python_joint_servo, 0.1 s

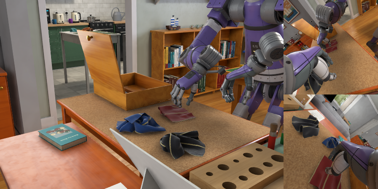R joints 61 10 -61 98 -2 -98 58, 501 5 853, 3 -18 -98, 100 -6 4, 30, tips 15 24 124, 21 69 125, 4 70 126, -12 70 122. L joints 55 52 -27 100 89 -82 -53, 457 231 924, 0 0 -100, -18 98 0, 31, tips 15 -24 125, 21 -70 125, 4 -70 125, -13 -70 122. Torso joints 454. Base. Camera 1264 825 1239, -53 -79 -30, -83 56 -1
right.servo_j([1.066, 0.173, -1.066, 1.713, -0.027, -1.702, 1.005])
right.gripper.move(0.030)
right.move_thumb(0.015, 0.024, 0.124)
right.move_index(0.021, 0.069, 0.125)
right.move_middle(0.004, 0.070, 0.126)
right.move_ring(-0.012, 0.070, 0.122)
left.servo_j([0.959, 0.908, -0.469, 1.737, 1.559, -1.439, -0.926])
left.gripper.move(0.031)
left.move_thumb(0.015, -0.024, 0.125)
left.move_index(0.021, -0.070, 0.125)
left.move_middle(0.004, -0.070, 0.125)
left.move_ring(-0.013, -0.070, 0.122)
torso.move(0.454)
base.move(0.000, 0.000, 0.000)

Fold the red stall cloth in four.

right.servo_j([1.065, 0.174, -1.067, 1.711, -0.027, -1.696, 1.003])
right.move_thumb(0.015, 0.025, 0.124)
right.move_ring(-0.012, 0.069, 0.122)
left.gripper.move(0.032)
left.move_index(0.021, -0.070, 0.126)
left.move_middle(0.004, -0.070, 0.126)
